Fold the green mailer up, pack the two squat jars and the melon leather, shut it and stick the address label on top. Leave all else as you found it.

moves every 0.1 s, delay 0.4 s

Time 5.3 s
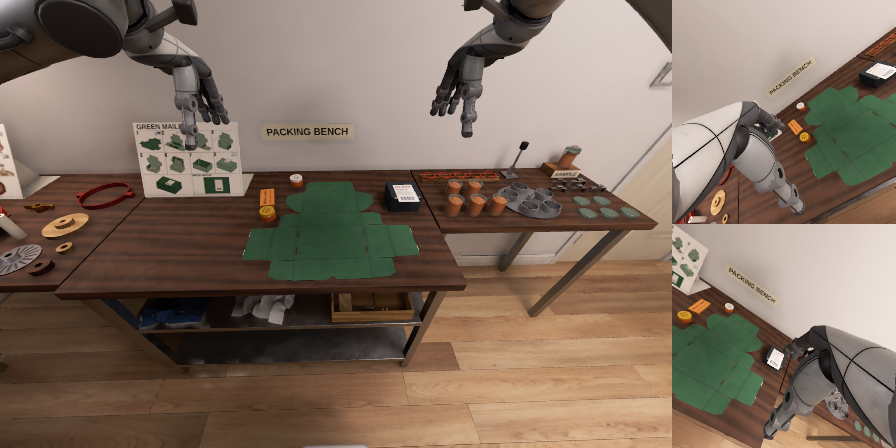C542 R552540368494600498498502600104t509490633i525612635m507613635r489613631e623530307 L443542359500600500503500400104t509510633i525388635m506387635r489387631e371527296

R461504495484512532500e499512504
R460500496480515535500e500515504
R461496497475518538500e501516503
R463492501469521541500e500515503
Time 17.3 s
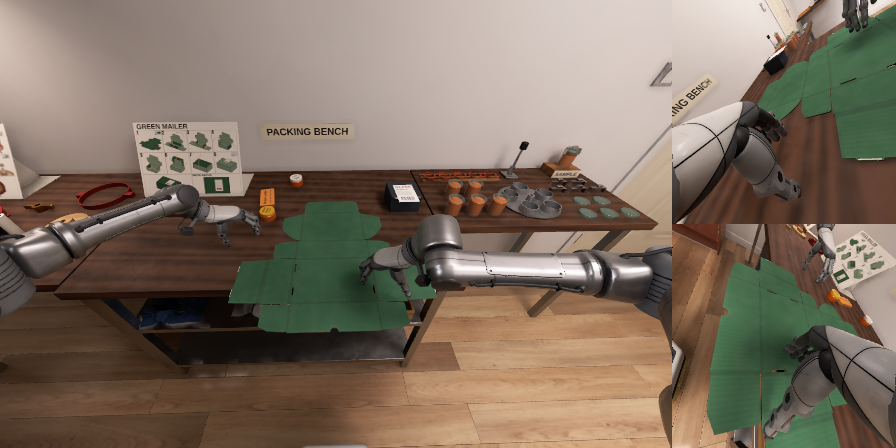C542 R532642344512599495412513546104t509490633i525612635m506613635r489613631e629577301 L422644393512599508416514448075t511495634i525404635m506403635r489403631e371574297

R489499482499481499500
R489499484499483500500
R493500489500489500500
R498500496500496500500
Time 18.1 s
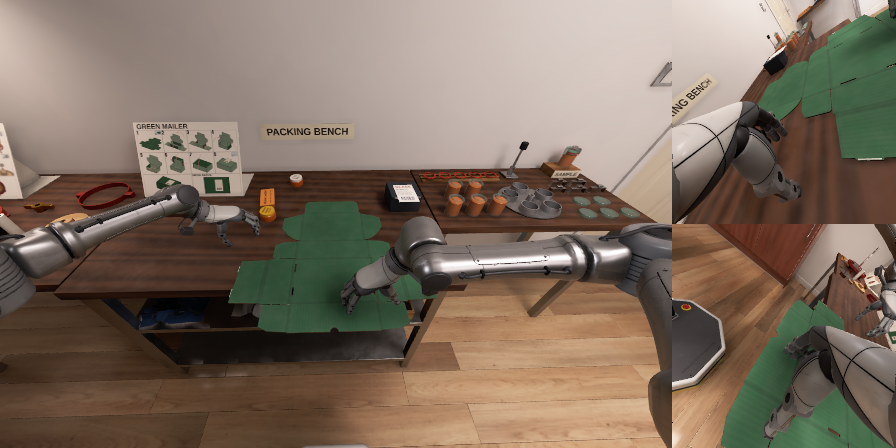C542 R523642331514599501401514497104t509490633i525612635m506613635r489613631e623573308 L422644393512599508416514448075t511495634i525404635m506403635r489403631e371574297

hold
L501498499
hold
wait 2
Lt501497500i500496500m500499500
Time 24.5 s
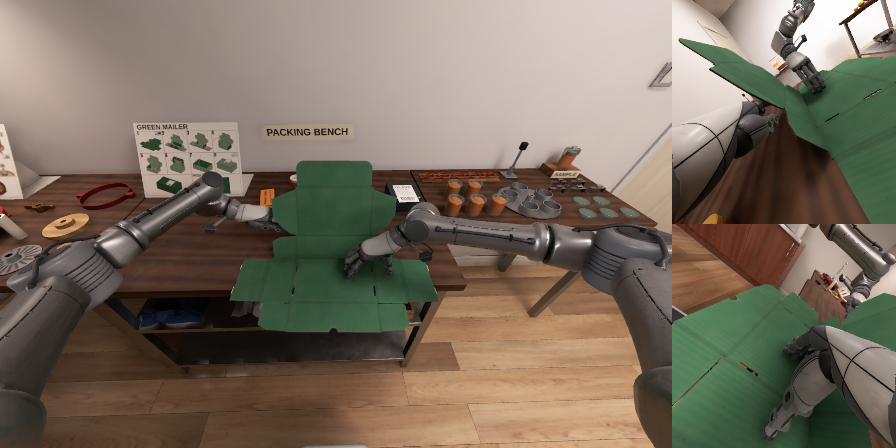C542 R525649362496600501400496497104t509489633i525612635m506612636r488614631e618576312 L450641393534594504406534491041t530395601i528341600m505335610r481343605e389586310

L499493481499501506500t500501501i503502502
L500496489i502502503
L500498497
L500506511500500497500t500499499i501502503
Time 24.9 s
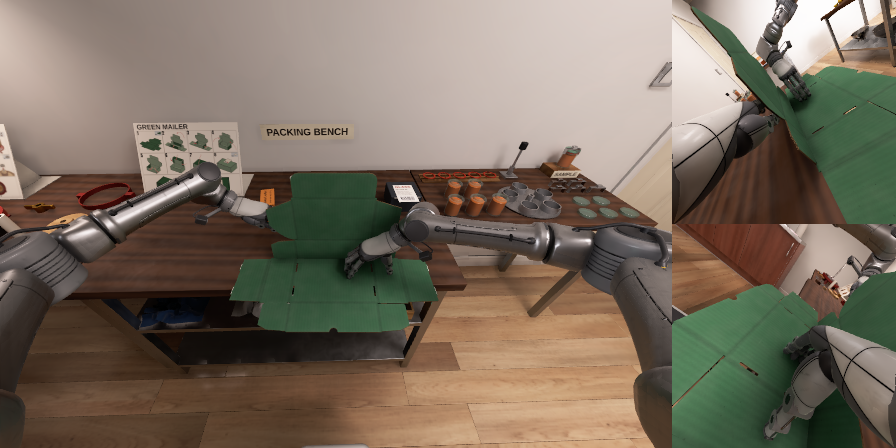C541 R525649362496600501400496497104t509489633i525612635m506612636r488614631e618576313 L448633383520598501402520497042t530396601i529341599m505335610r481343605e379577306

Rt501504501 L500516526501499494500i501503504e524514517
L501529528501497493500t500499499i501504504e527520515
L501537521501493494500
L500540510501491496500i501502502
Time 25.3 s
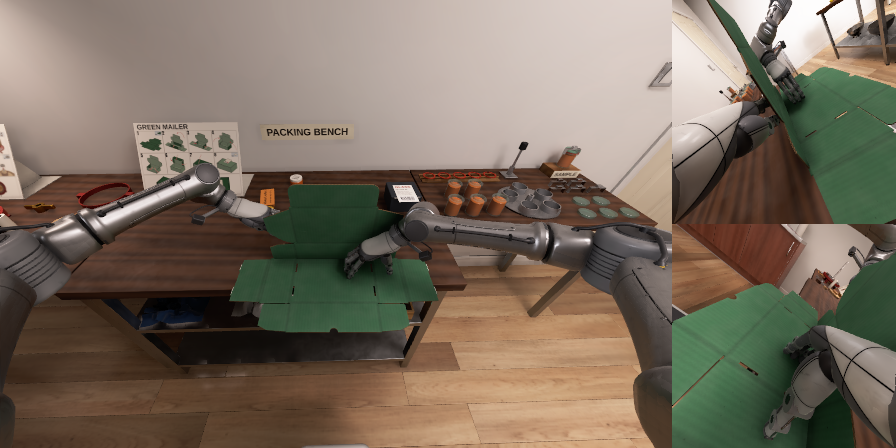C541 R525649362497600501400497497104t509490633i525612635m506613635r488614631e618576313 L448632380518598500402518497042t530396602i530342602m505335610r481343605e377575305

L499538502501491499500i500500499
Rt501505501 L491532495501492502500
L481523492500493504500t500501501i500499499
Rt501506501 L472514488500491505500t500501500i501501502e478497483
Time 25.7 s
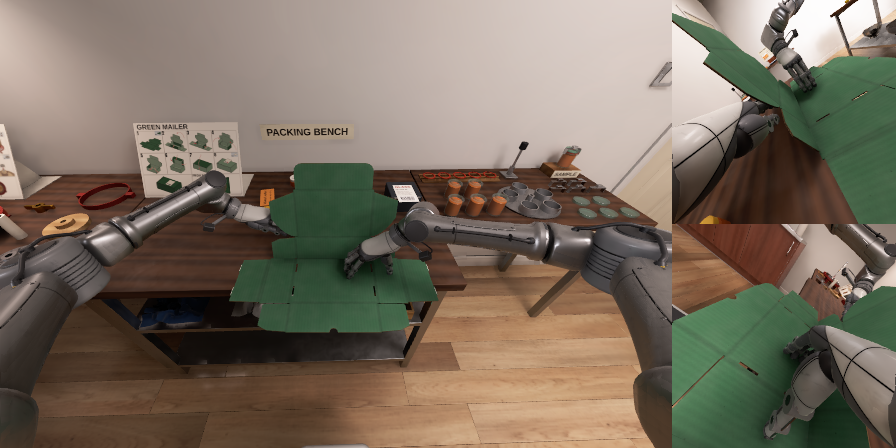C542 R525649362497600501400497498104t509490633i525612635m507613635r488614631e618576312 L448645390527596502404527490039t530395601i530347606m505335610r481343605e386583309

L468507485500487505500e469491477
Rt501507502 L476502488500489503500t500500499i500499500e476492481
Rt501505501 Lt500499500
hold
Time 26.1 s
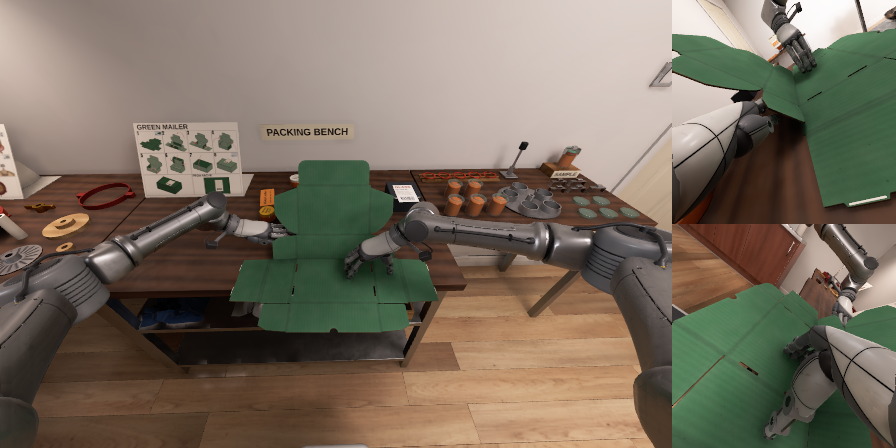C542 R525649362497600501400497497104t509490632i525612635m507613635r488614631e618576313 L443657389524597504405524478039t530396601i529346605m505335610r481343605e384590305

Rm500502501 L501499500i501499499
Li501498498
Rm500502501
Li500500499
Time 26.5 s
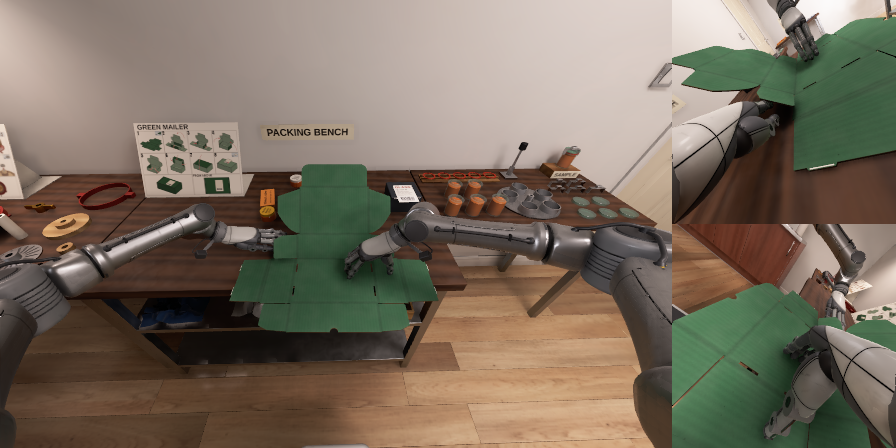C541 R525649362497600501400497497104t509489632i525612635m507613635r488614631e618576313 L435658385520598507408521467040t530396601i529345605m505335610r481343605e375587298

Li500499498
Li500500499
Li501498497
Rm500501501 L499494501501506499500i501498496
L498486502501513498500i501497495
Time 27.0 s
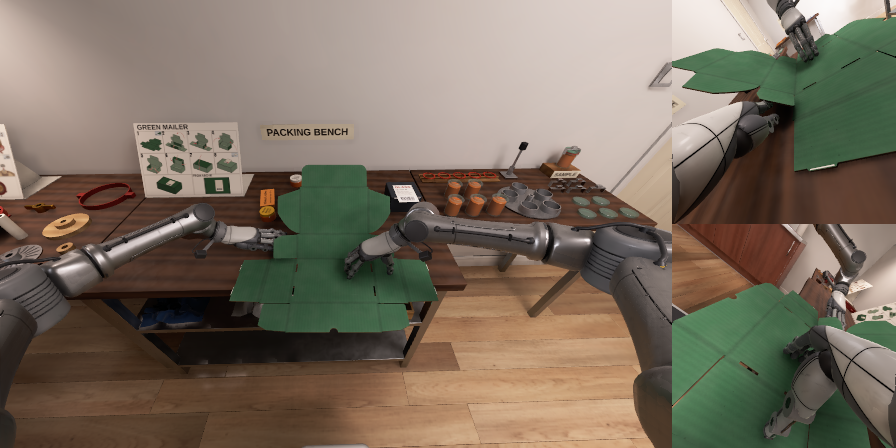C541 R525649362497600501400497497104t509490632i525612635m507613635r488614631e618576313 L435658385520598507408521467039t531395601i529345605m505335610r481343605e375587298

L499482497501516496500i501497494
L503483491500517495500i501496493
L507487486500515497500i502495492
L512489485500512498500i503494490
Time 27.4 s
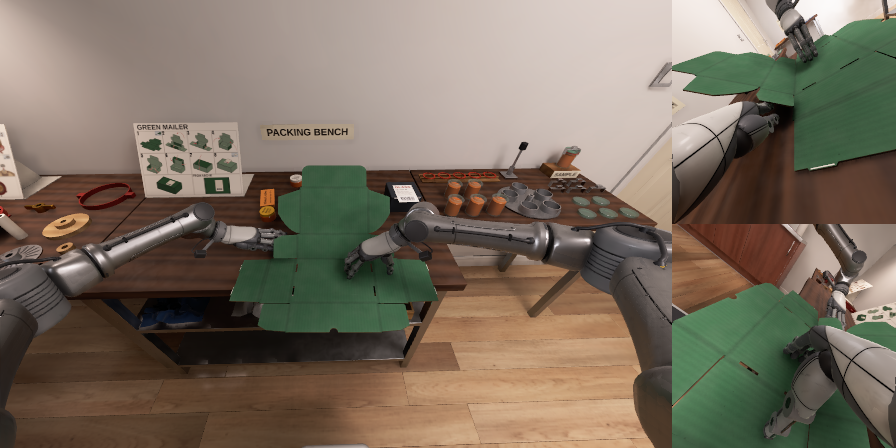C541 R525649362497600501400497497104t509490632i525612635m507613635r488614631e618576313 L435657385520598507407521470038t531395601i529347608m505335610r481343605e376587298

Rm500501502 L520492483500508499500i503494489
L527496483i501496493e499499500
L531502485i500500499m503497497e501501501
Rm500501501 L532506489i499503505e505505503
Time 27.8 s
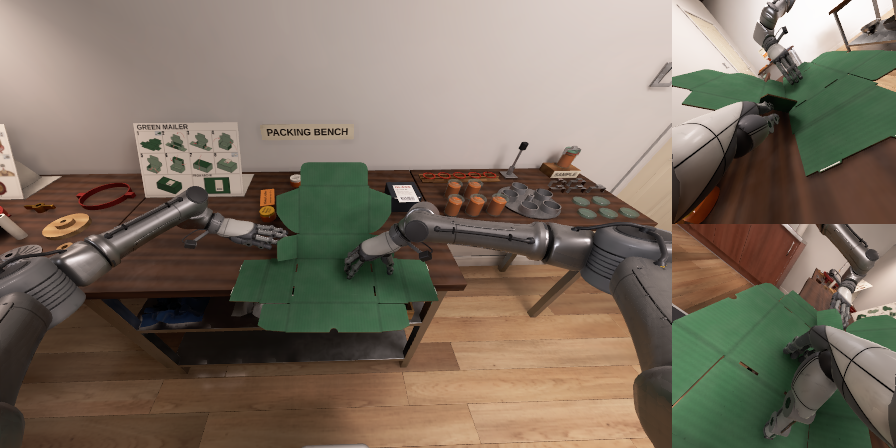C542 R525649362497600501400497497104t509490632i525612635m507613635r488614631e618576313 L436651382527596503404527493038t531395601i527347607m505335610r481343605e378586301

L529510493i499503504e509508505
L524512497i499503504m501499498
L517514501m501500499
L511513504m500501500
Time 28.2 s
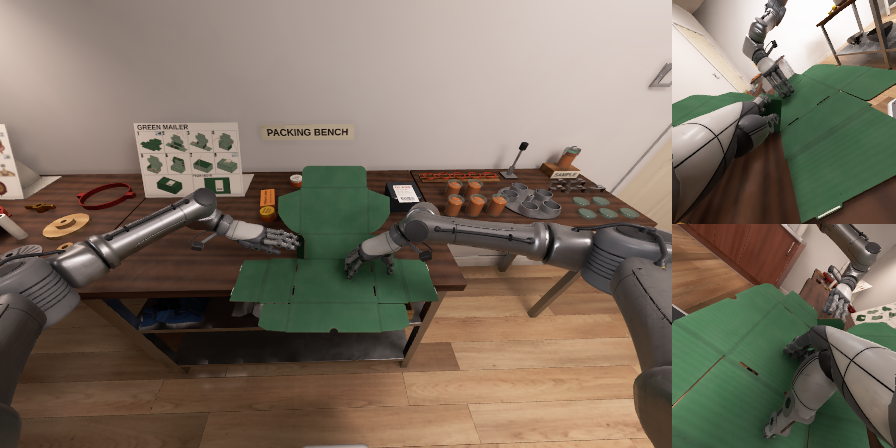C541 R525649362497600501400497497104t509490632i525612635m507613636r488614631e618576313 L447649376527596501404527499041t531395601i530341599m504335611r481343605e377586301

Rm500500501 L506510505m499501501
L503506503r500501501
L501503501m499500501
L500500500
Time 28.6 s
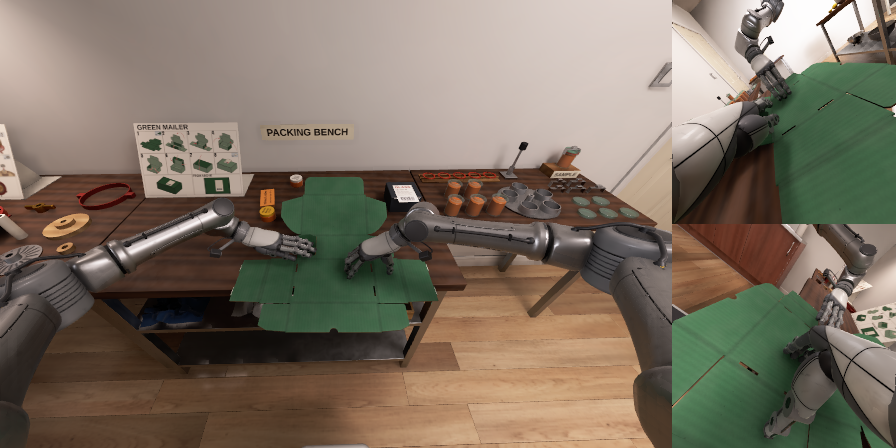C541 R525649362497600501400497497104t509490632i525612635m507613635r488614631e618576313 L457654374528596501404528499040t531395601i529345604m506333608r481343605e381590302

L494492497
L486482493
L472479497r500501501
L459483506e489487497
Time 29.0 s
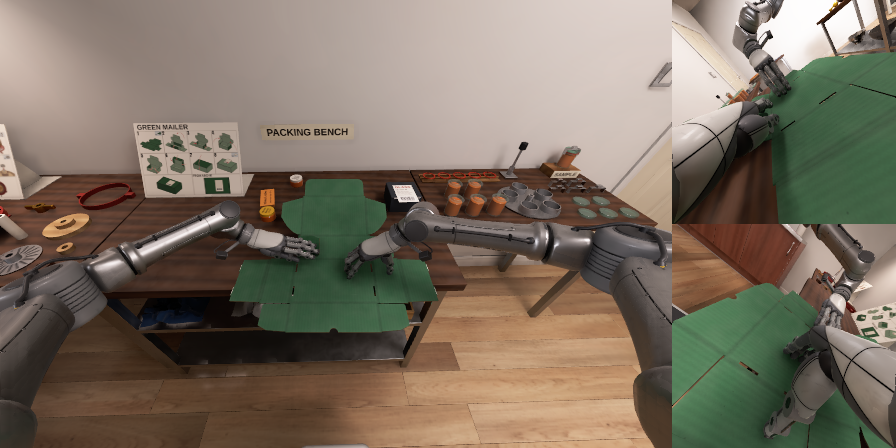C541 R525649362497600501400497497104t509490632i525612635m507613635r488614631e618576313 L459657376528596501404528499039t531395601i529345604m505334609r481343605e384592303

L457492516499499500500r500499500e499491504
L461500521499498500500r500499500e507497508
Rm500499501 L466507503499498499500e497502495
L468508477500498497500r500500499e479505477
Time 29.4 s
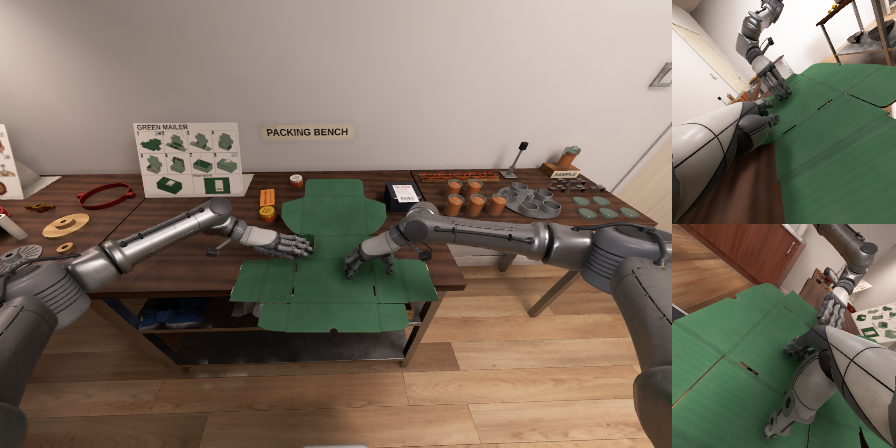C541 R525649362497600501400497497104t509490632i525612635m506613635r488614631e617576313 L453651374527596501404527499039t531395601i529345604m505334610r481344605e379588301

L473509458501496496500r500499498e466504460
L482509451501494495500e464502453
L489509449500493494500r500499498
L492510448500493494500r500498497
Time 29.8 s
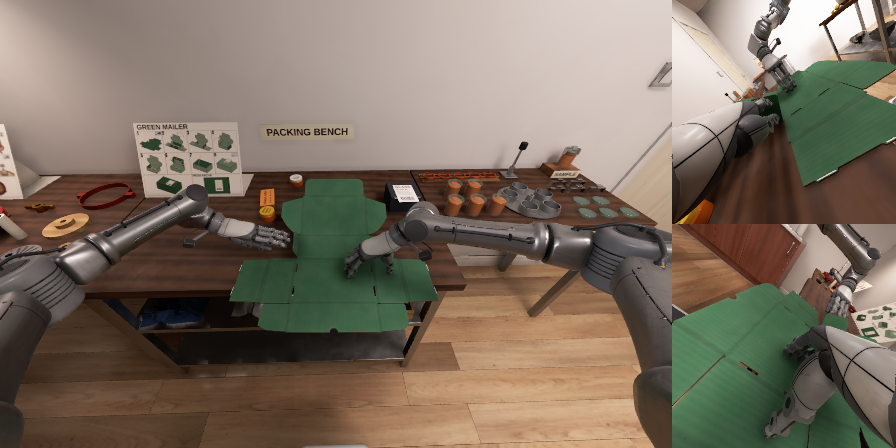C542 R525649362497600501400497497104t509490632i525612635m507613635r488614631e617576312 L436650379529596501404529497039t531395601i529345604m505334610r481343605e377586300

L493510448501493494500
L494510448501493494500r500497496e479497452
Rm500499502 L494510448500493494500e482494454
L493510447500493494500e485494453
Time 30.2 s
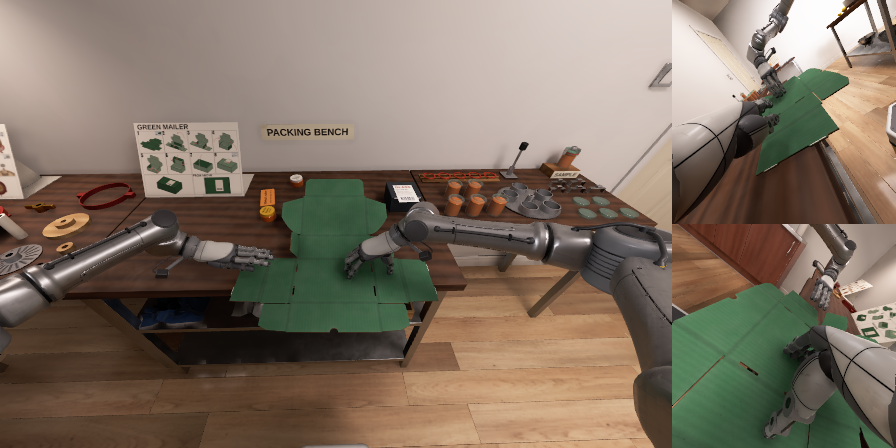C541 R525649362497600501400497497104t509490632i525612635m506613635r488614631e618576313 L428654360535594505407535490039t531395601i529345604m505334610r481345608e362587281

L493510447501493494500r499497496e488496452
L494511449501493493500e492501451
L497525458502494491500e504529452
L501542470503495489500r500497496e519558454
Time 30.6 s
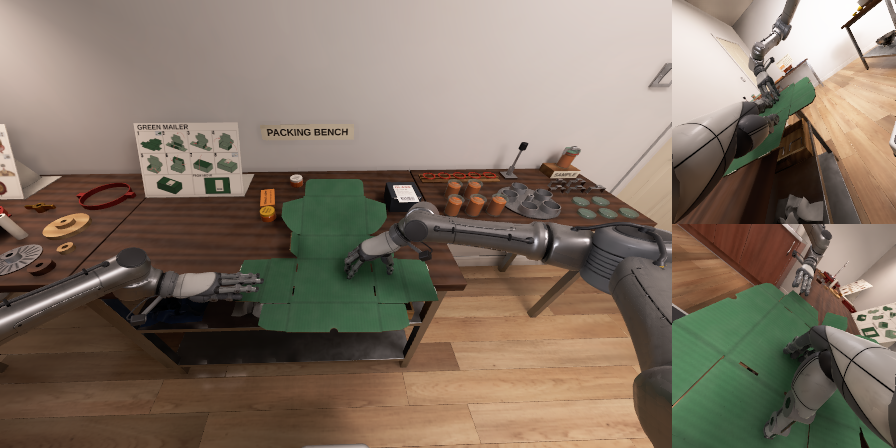C541 R525649362497600501400497497104t509490632i525612635m506613635r488614631e618576313 L425658336542590511412544479039t531395601i529345604m505334610r482346609e351584254

L506547483502497491500
L513539493
L528523499
L544507500
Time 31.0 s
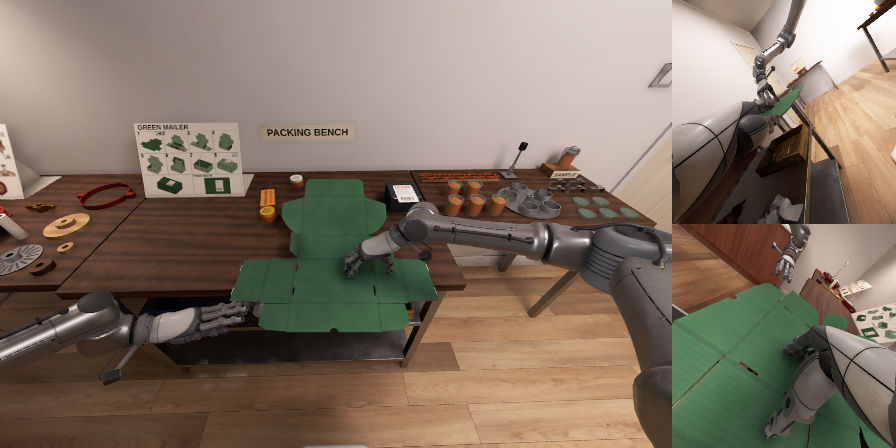C541 R525649363497600502400497497104t509490632i525612635m506613635r488614631e618576313 L423664318549585517419552473039t531395601i529345604m505334610r481346609e350587239

L553498500e504507513
L554496500e504505518
L553495501e504504522
L552493501e504502527
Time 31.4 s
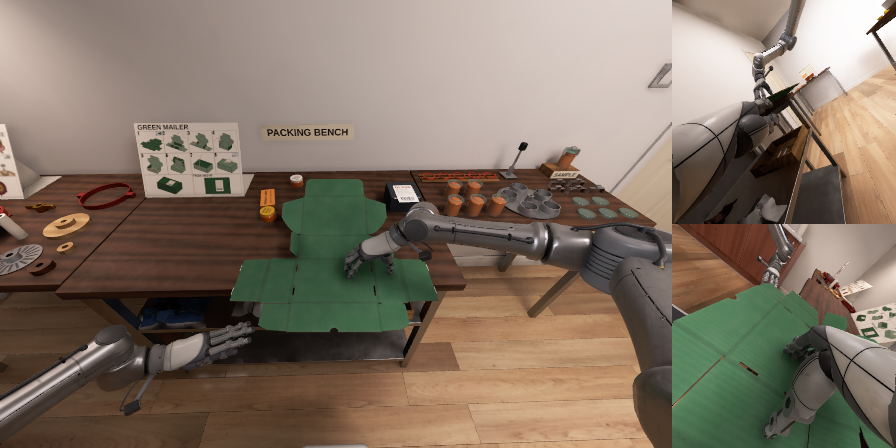C541 R525649363497600501400497497104t509490632i525612635m506613635r488614631e618576313 L429679314556581520424559472039t531395601i529345604m505334610r482347609e358606232

L542487500500501501500e498490535
L529479498499502504500
L512473498498504507500
L499470500498506509500e487433560
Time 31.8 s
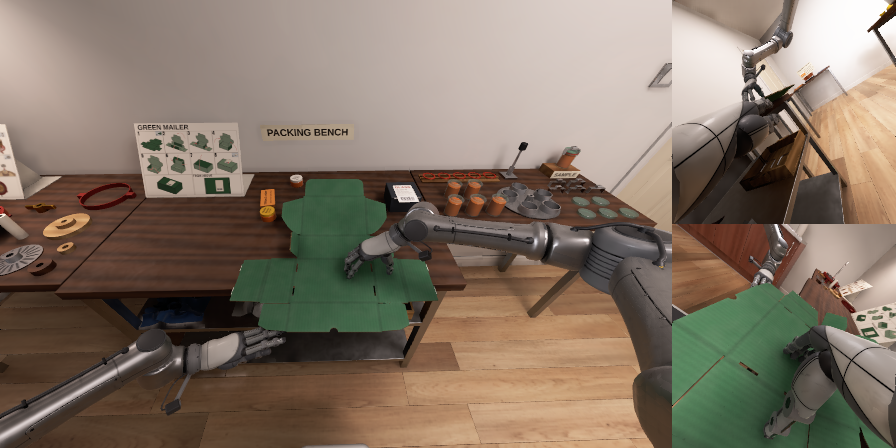C541 R525649363497600501400497497104t509490632i525612635m506613635r488614631e618576313 L452679314555581520424558472039t531395601i529345604m505334610r482347609e360609239

L493469504497507510500r499497496e495427561
L491468508497507510500e505425560
L492468512497507510500r499495493e511428552
Rm500499501 L493468519498507511500r499494492e517431547
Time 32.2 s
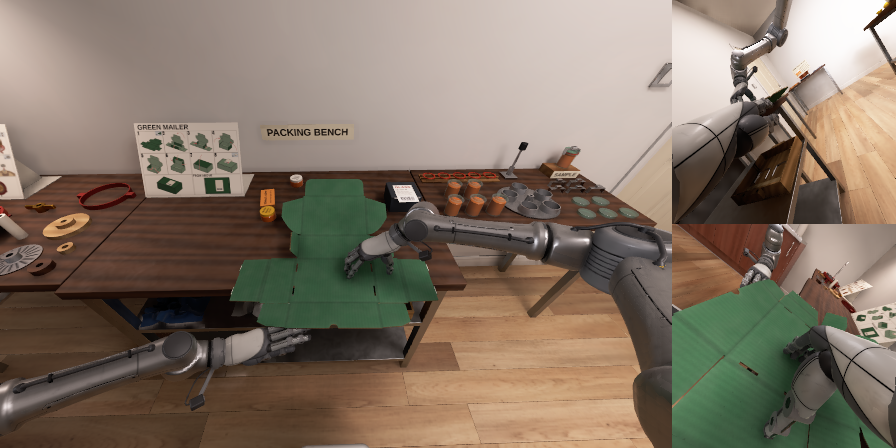C541 R525649363497600501400497497104t509490632i525612635m507613635r488614631e618576313 L464672313551584517420554473039t531395601i529345604m505335612r482347609e357597258

L492470524498508512500r499494491e521439539
L493474528498508512500r499493491e522449532
Rm501499501 L494479529498507512500r498494491e520463524
Rm502499501 L495486528498506511500r497494491e519474521
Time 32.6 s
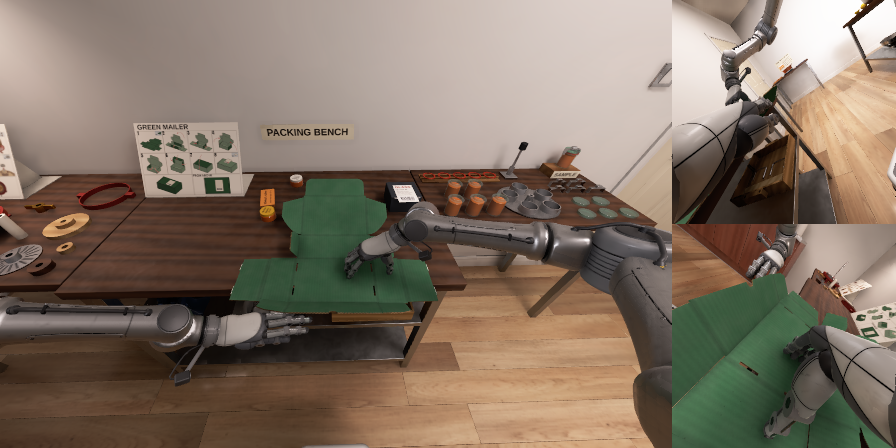C541 R525649362497600501400497498104t509490632i525612635m506613635r488614631e618576313 L460660316539591509411540479039t531395601i529345604m505334610r482349612e358567282

L496491526498505510500r496494490
L498495523499504508500r494493489
Rm503498501 L499498519500503506500r494493488
L499499512500502504500r493494489
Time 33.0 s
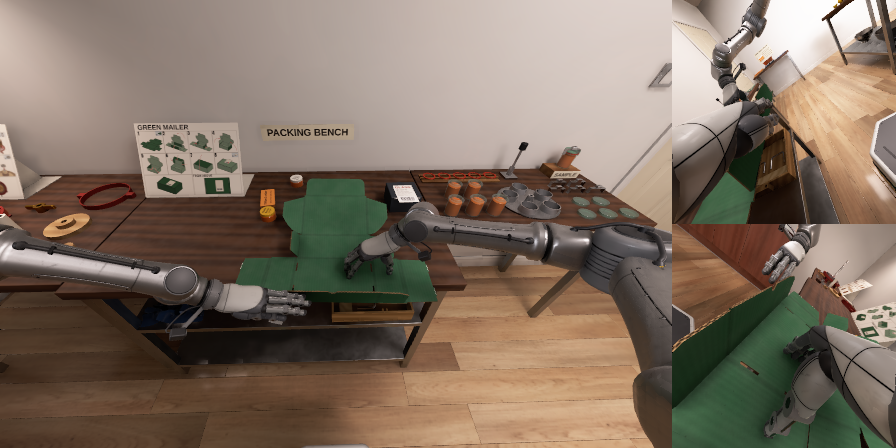C541 R525649362497600501400497498104t509491632i525612635m505613635r488614631e618576313 L456649326524597504404524489039t531395601i529345604m505334610r484347609e365545295

L500500504499500501500r493497494
L503501488500496495500r492499498
Rm503497502 L506505473500492489500r492500501
L507512464501490486500r494501502
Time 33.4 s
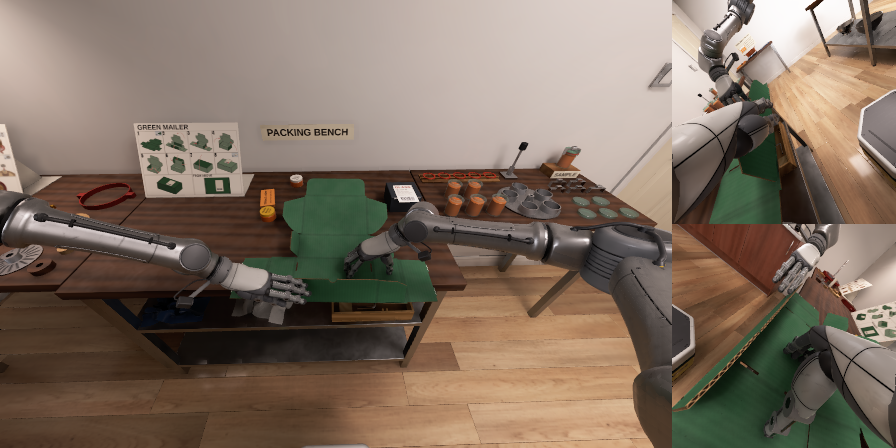C541 R525649362497600501400497498104t509491633i525612635m505614635r488614631e617576313 L454647334513599501401513496039t531395601i529345604m505334610r484341601e371539301

L505519463501491485500r496502502
L495520471501493488500r498505506
L483518481501494491500r499502503
Rm504496502 L476516486501496493500r500501503
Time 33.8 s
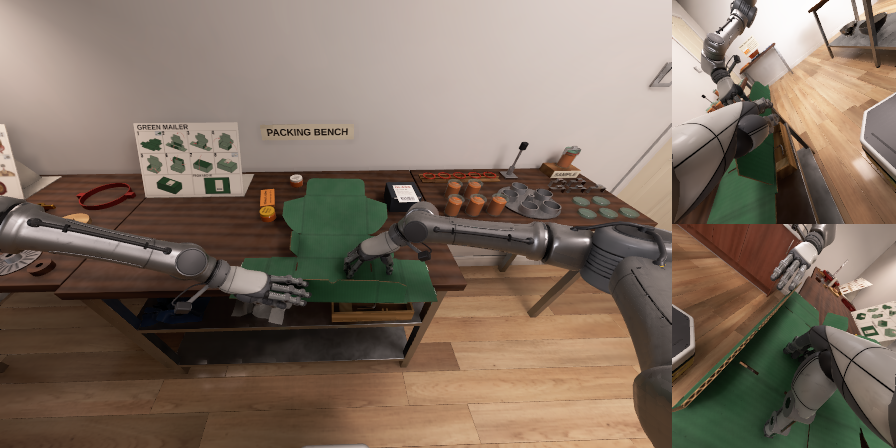C541 R525649362497600501400497498104t509491633i525612635m506614635r488614631e617576313 L456649328521598502403521490039t531395601i529345604m505334610r479339597e366544295

L471510494501502498500e483530455
L468502504500508504500r502500500e494505483
L468497511499513507500r503500501
L469497512498514508500r503500501
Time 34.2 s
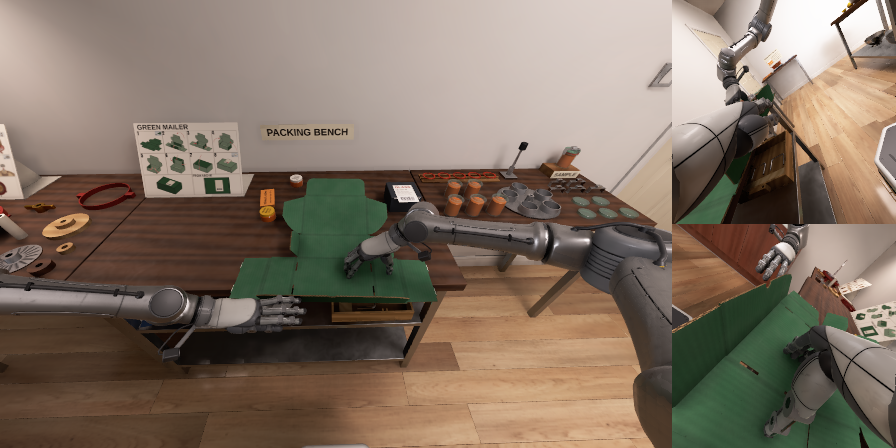C541 R525649362497600501400497498104t509491633i525612635m506614635r488614631e618576313 L454655318534594507408535482039t531395601i529345604m505334610r477342601e356561280

Rm503496501 L478498508498509506500r503502503
L491499504499504503500
L499499501
Lr500500501
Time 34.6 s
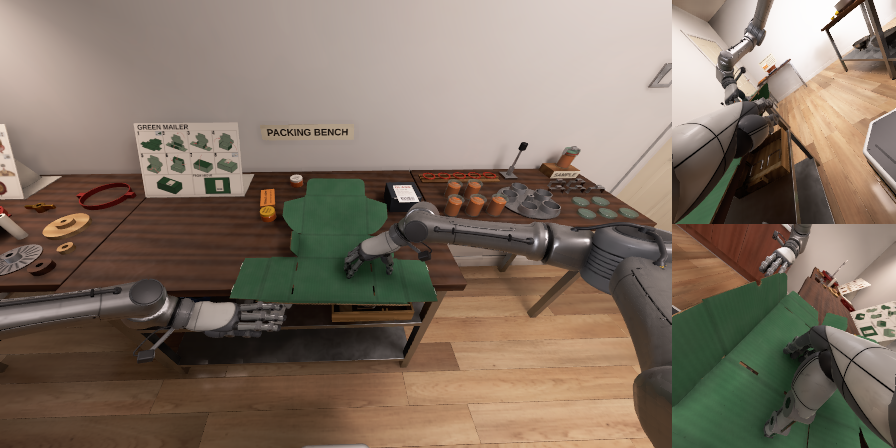C541 R525649363497600501400497499104t509491633i525612635m506613635r488614631e618576313 L439657319531595503405531494039t531395601i529345604m505334610r479341602e351566268

Rm503496502
hold
Rm503495502 L501500500
L502501501
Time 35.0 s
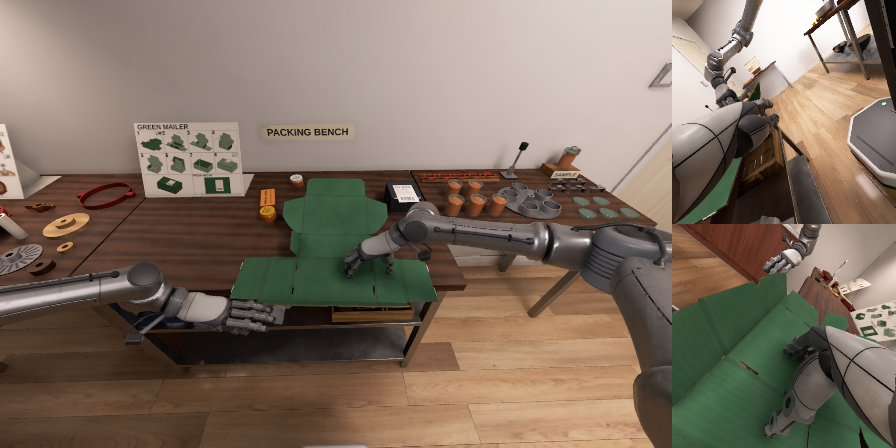C541 R525649363497600502400497499104t509491633i525612635m507613635r488614631e618576313 L435657320528596500404528499039t531395601i529345604m505334610r482344605e352565269

Lr500500499
hold
Lr500500499
hold
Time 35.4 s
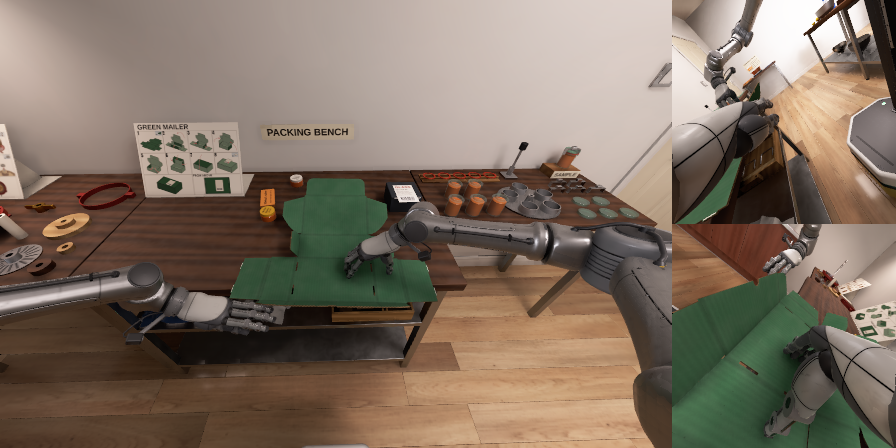C541 R525649363497600502400497499104t509491633i525612635m507613635r488614631e618576313 L435657320528596500404528499039t531395601i529345604m505334610r481343605e352565269

Lr499500500
Lr499500501
hold
hold
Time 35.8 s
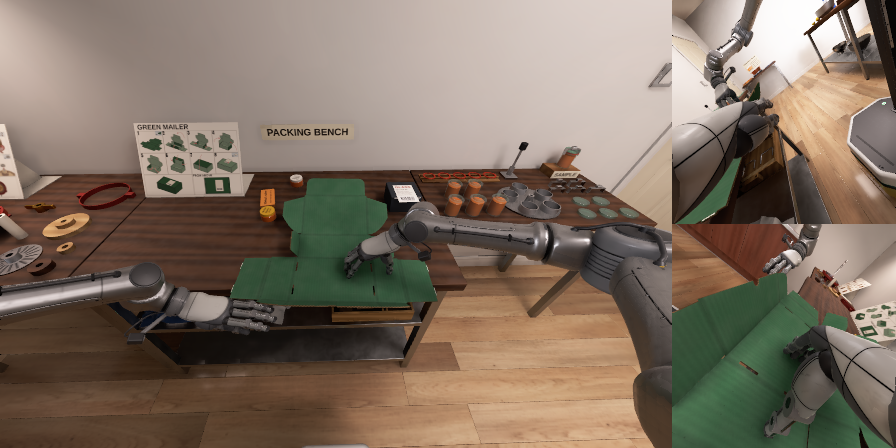C541 R525649363497600502400497499104t509491633i525612635m507613635r488614631e618576313 L435657321528596500404528499039t531395601i529345604m505334610r481344605e352566269

Lr500501500
Lr500500499
hold
Rm503494501 L499496507r500499499
L495491521500501500500
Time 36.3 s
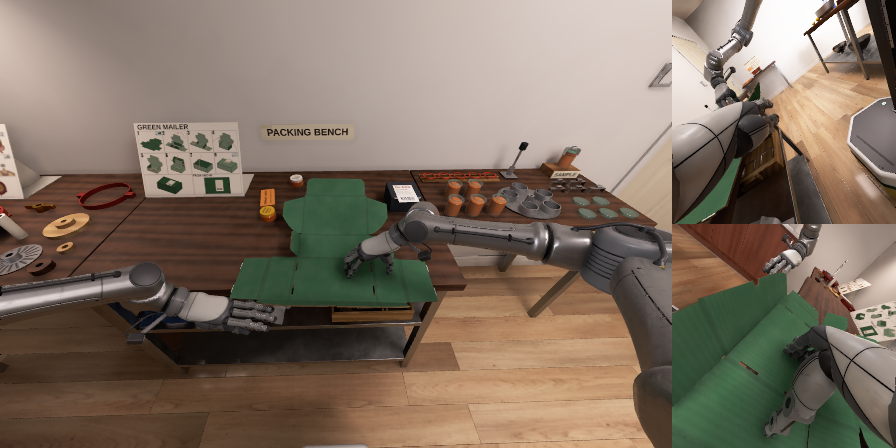C541 R525649363497600502400497499104t509491633i525612635m507613635r488614631e618576313 L435657321528596500404528499039t531395601i529345604m505334610r481344606e352566269

L496486530500502501500
L501484532500501502500e509497521
Rm502495502 L508482532500501504500r499499499
L513481532500503507500
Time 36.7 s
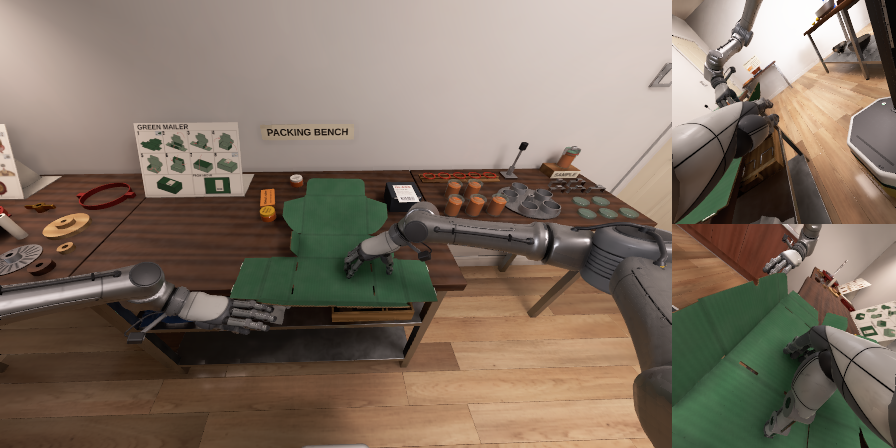C541 R525649363497600502400497499104t509491633i525612635m506613635r488614631e618576313 L435657322528596500404528499039t531395601i529345604m505334610r481344605e352566270

Rm501496502 L518483530501506508500r497498497
L525487526501507508500r497498498
L531493520501507508500r499500500
Rm501496502 L533498514501507508500r500500501e525499535
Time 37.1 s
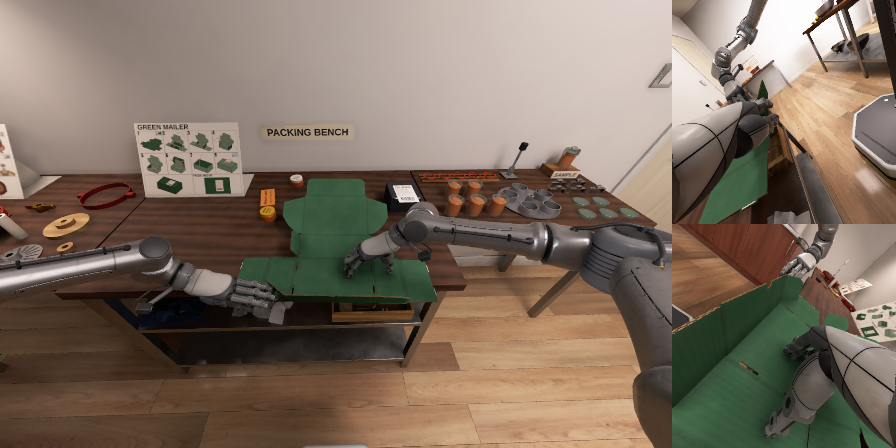C541 R525649362497600502400497498104t509491632i525612635m508612635r488614631e618576313 L435651334525597499403525502039t531395601i529345604m505334610r483345607e355565277

L530502509501507507500m499499498r501501501e523499530
Rm500496503 L526505504502507507500m499499498
L520507499502505506500
L513507495501504504500m501500500
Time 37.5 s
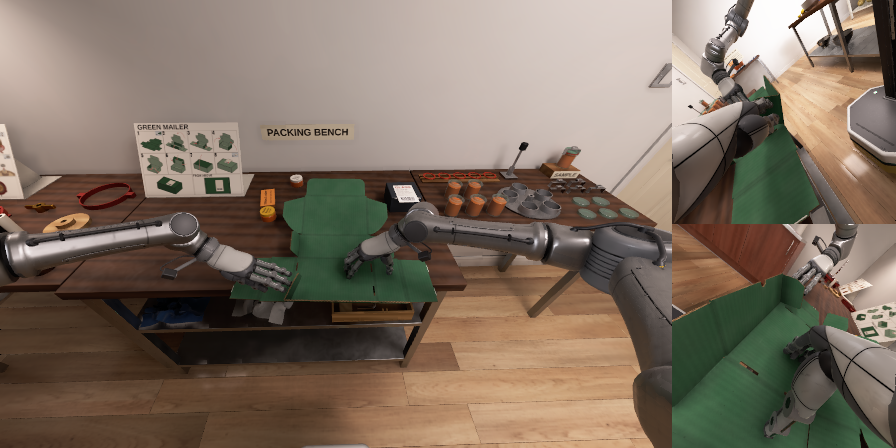C541 R525649362497600501400497498104t509491632i525612635m508612635r488614631e618576313 L444646345513599498402514512039t531395601i529345604m505335611r480342604e363564291

L507506493m501500501
Rm500497501 L504505495
L502503497
hold
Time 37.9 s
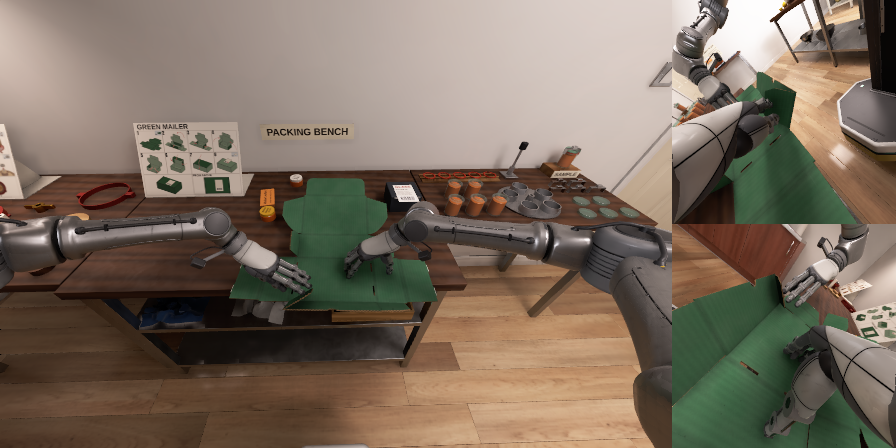C542 R525649362497600501400497498104t509491633i525612635m507612636r488614631e618576313 L454647348503600499402503522039t531395601i529345604m504334609r481344605e371563301

L496497502500499499500
L489491507500497497500
L477489504499494494500
Rm500497501 L463491495498491492500
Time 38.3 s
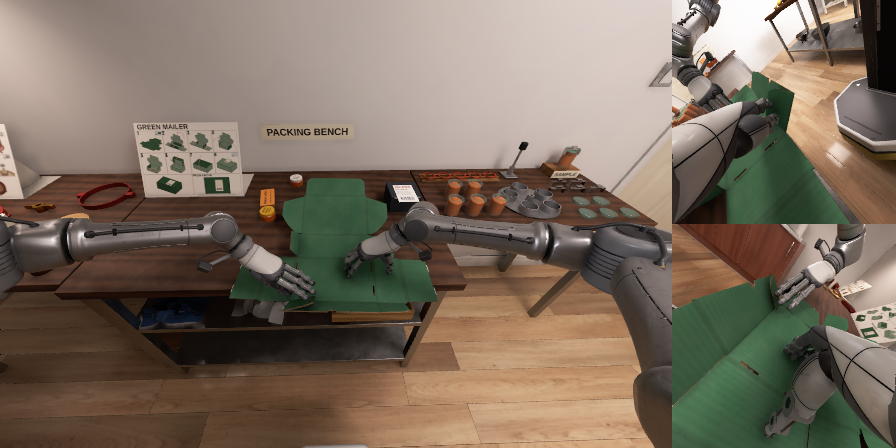C541 R525649362497600501400497497104t509491633i525612635m507612636r488614631e618576313 L456649346502600499403502523039t531395601i529345604m505334610r481344605e372564302

L457498483498489490500e469498459
L460508472499488489500e470499455
L461513474499490491500
L455511488499492494500
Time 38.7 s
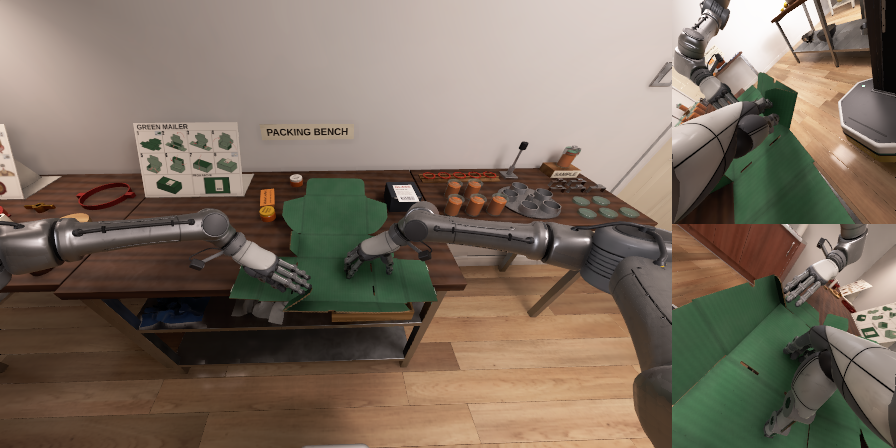C542 R525649362497600501400497497104t509491633i525612635m507612635r488614631e617576313 L451646347507600499402507519039t531395601i529345604m505334610r481344605e368564298

Rm500498502 L450508498500494497500
L449507498502494500500e490496478
L450507495504493502500e490491477
L450506493504493503500
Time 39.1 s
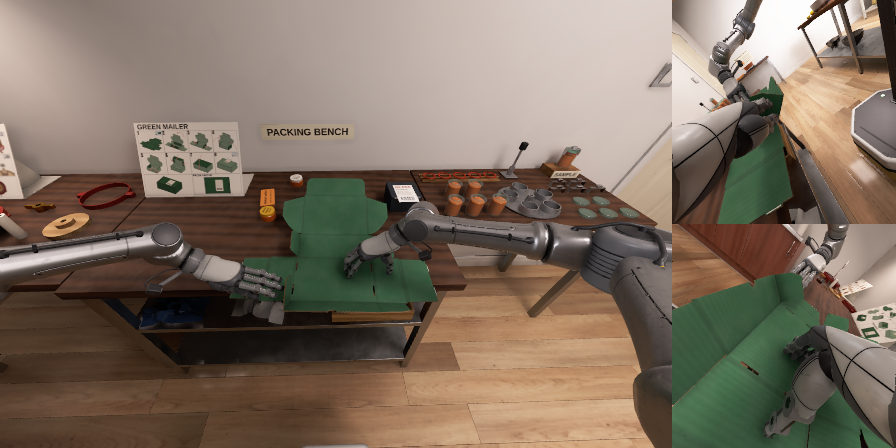C541 R525649362497600502400497497104t509491633i525612635m507612635r488614631e618576313 L435648339521598500402521503039t531395601i529345604m505334610r481343605e356563280

Rm499498502 L450506492504493503500
L450506493504493502500
L461517493506494500500
L481536494510496497500
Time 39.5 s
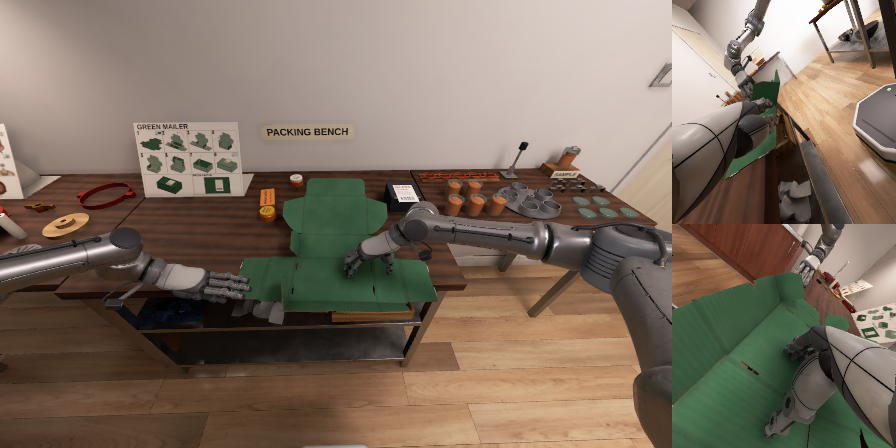C541 R525649362497600501400497497104t509491633i525612635m507612635r488614631e618576313 L413651337523597505403523494039t531395601i529345604m505334610r481343605e351562269

Rm500499501 L499548498513498495500
L510549503513499494500e507558487
L523537505512500495500e510559486
L539520504510500497500
